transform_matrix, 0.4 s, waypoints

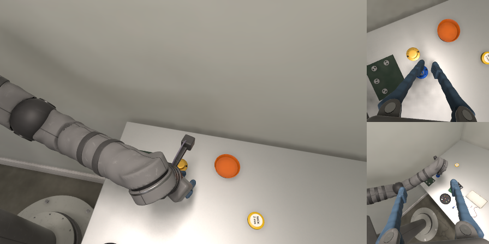R 419 -88 420, 45 62 -65, 75 -66 -10, 124. L 672 104 37, 28 32 -91, 75 -67 -1, 20. Camera 660 -134 685, 0 55 -83, 100 4 2
right matrix: 0.486 0.748 0.452 0.419 0.437 -0.656 0.615 -0.088 0.757 -0.101 -0.646 0.420; gripper: 0.124
left matrix: 0.607 0.745 0.277 0.672 0.673 -0.667 0.320 0.104 0.423 -0.007 -0.906 0.037; gripper: 0.020

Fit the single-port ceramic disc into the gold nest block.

right matrix: 0.485 0.748 0.453 0.420 0.437 -0.656 0.615 -0.088 0.757 -0.101 -0.645 0.420
left matrix: 0.607 0.745 0.278 0.672 0.673 -0.667 0.318 0.103 0.423 -0.005 -0.906 0.031
